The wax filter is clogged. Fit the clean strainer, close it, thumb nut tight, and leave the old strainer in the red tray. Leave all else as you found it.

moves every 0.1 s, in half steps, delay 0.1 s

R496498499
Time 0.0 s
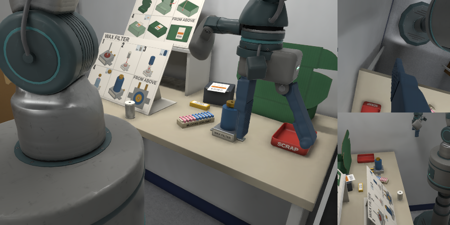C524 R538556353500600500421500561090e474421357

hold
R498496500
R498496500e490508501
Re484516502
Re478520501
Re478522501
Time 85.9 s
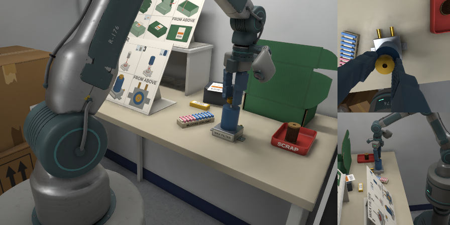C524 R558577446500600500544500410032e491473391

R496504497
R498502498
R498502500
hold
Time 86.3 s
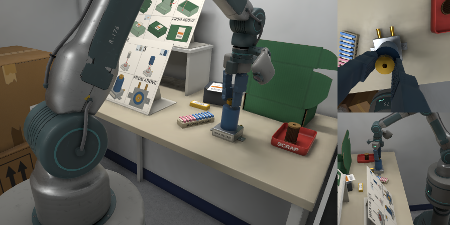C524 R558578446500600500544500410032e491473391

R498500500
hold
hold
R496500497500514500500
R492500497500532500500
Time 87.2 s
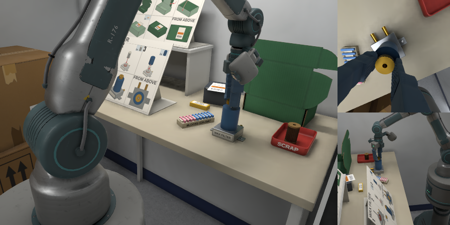C524 R555578445500600500493500400032e490472390

R483500506500614500500
R485500508500616500500
R487500510500616500500
R488500513502616500500
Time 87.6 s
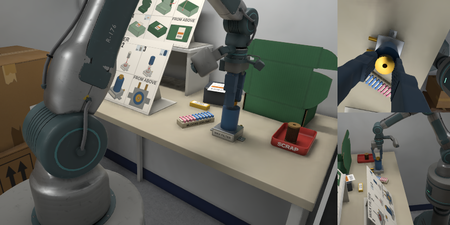C524 R553578447500600499422500438032e488472391

R492500515502616500500
R494500515502616500500
R498500516502616498500
R502500514500616498500
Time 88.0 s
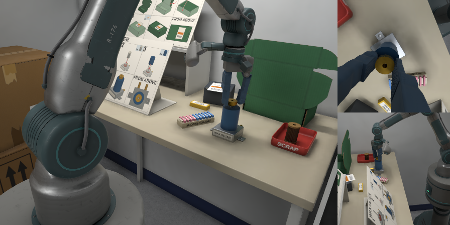C524 R552578450500600500401500516032e489472392

R506500515500616498500
R508500513500616498500
R511500510501616496500
R513500508501614496500
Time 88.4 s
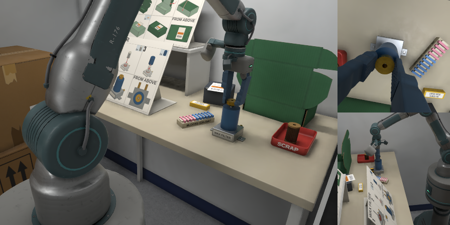C524 R553578453499600499446500584032e491474394

R514500504501614496500
R514500500500616498500
R515500496498616498500
R515500494498616498500
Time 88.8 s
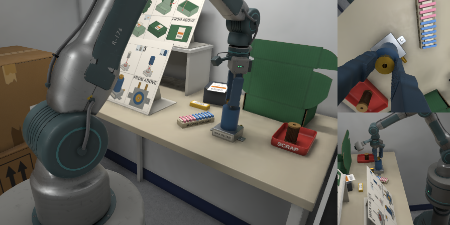C524 R556578453499600500515500599032e492475395

R513500490498616498500
R510500487498616498500
R508500485496616497500
R504500484496616499500
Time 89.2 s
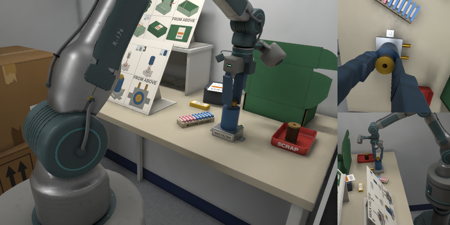C524 R559579451500600501588500547032e493475394

R500500482498616500500
R498500482498616500500
R494500483498616500500
R492500485498608500500
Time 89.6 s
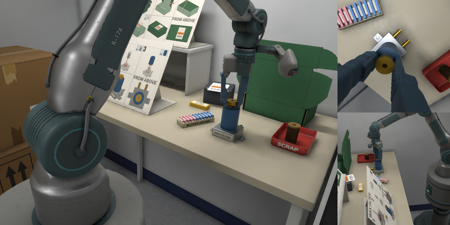C524 R560579448500600501597500476032e493474393

R493500491498570500500
hold
hold
hold
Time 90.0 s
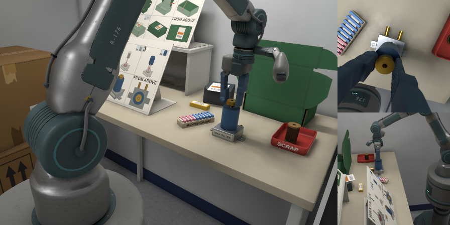C524 R559579447500600500579500439032e492474392

R501500496498500500510
R503500496500492500500
R506500503500450500500
R507498511500404500500
R504496519500378500500
